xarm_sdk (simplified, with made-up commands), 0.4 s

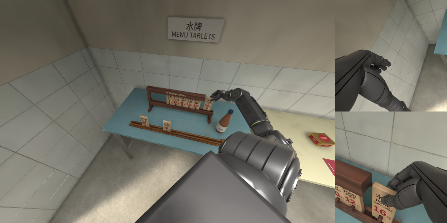R 391 -664 201, 45 32 -83, 65 -76 6, 6, tips 13 30 105, 17 49 106, 3 47 106, -11 46 103, -23 43 92. L 434 249 591, 0 0 -100, -100 0 0, 81, tips 13 10 103, 18 -89 104, 3 -90 105, -11 -90 102, -24 -88 86. Base. Head -39 47. Camera 113 -51 717, 53 -43 -73, -62 -78 0
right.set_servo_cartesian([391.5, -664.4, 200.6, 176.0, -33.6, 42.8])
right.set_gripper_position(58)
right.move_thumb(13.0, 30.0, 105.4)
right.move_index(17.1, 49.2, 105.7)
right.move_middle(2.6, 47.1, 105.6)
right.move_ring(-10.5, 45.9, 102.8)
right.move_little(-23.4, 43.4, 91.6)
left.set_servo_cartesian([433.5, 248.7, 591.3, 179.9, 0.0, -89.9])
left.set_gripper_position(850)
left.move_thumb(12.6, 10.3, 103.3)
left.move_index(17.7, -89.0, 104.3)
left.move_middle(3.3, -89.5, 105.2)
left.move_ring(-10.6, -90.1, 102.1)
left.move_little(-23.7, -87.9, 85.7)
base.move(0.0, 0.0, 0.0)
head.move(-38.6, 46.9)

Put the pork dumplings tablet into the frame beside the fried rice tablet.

right.set_servo_cartesian([392.6, -660.0, 197.6, 174.7, -32.8, 47.1])
right.set_gripper_position(0)
right.move_thumb(10.0, 45.0, 100.4)
right.move_index(16.8, 41.5, 103.0)
right.move_middle(3.6, 40.1, 102.6)
right.move_ring(-10.4, 44.6, 102.4)
right.move_little(-23.3, 43.9, 91.5)
left.set_servo_cartesian([433.6, 248.6, 591.4, 180.0, 0.0, -89.9])
